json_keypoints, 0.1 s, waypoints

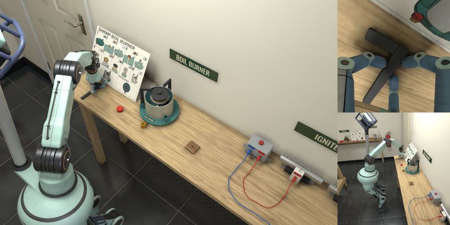R 491 362 -1, 1 1 -100, -1 -100 -1, 30, tips 0 -22 133, 20 12 133, -21 12 132. Base. Camera -253 -797 1330, 50 40 -76, 63 -78 0
{"arm": {"points": [489.9, 360.0, 119.5, 491.4, 386.9, -0.2, 491.1, 336.5, -0.9], "thumb": [0.0, -22.1, 133.0], "index": [20.1, 11.9, 132.6], "middle": [-21.0, 12.1, 132.2]}, "base": [0.0, 0.0, 0.000]}

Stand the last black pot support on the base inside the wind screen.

{"arm": {"points": [489.2, 359.1, 117.7, 491.0, 384.6, -1.8, 491.2, 338.6, -2.8], "thumb": [0.0, -20.1, 133.1], "index": [18.5, 11.1, 133.1], "middle": [-18.4, 11.0, 132.9]}, "base": [-0.3, 0.6, 0.000]}
